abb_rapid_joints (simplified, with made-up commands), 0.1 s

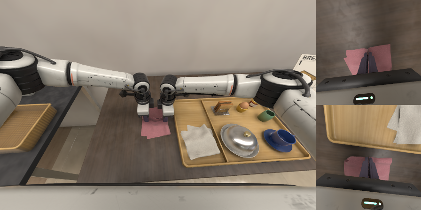R joints 81 17 -102 87 -98 75 160, 457 -42 834, 1 0 -100, -100 -4 -1, 3. L joints 91 18 -114 91 -89 67 165, 453 64 845, 0 0 -100, 100 4 0, 5. Torso joints 398. Base. Head 0 52. Camera 144 0 1360, 62 0 -78, 0 -100 0
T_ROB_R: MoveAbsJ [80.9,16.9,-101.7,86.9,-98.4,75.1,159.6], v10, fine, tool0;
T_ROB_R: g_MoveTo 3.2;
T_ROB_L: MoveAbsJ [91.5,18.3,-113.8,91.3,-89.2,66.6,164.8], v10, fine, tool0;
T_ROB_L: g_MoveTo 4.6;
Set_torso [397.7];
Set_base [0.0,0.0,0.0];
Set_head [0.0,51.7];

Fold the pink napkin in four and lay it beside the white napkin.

T_ROB_R: MoveAbsJ [81.1,17.0,-101.8,87.2,-98.3,75.4,159.7], v20, fine, tool0;
T_ROB_R: g_MoveTo 0.0;
T_ROB_L: MoveAbsJ [92.1,18.5,-113.5,91.8,-88.8,67.1,165.0], v30, fine, tool0;
T_ROB_L: g_MoveTo 1.3;
Set_head [0.2,51.6];
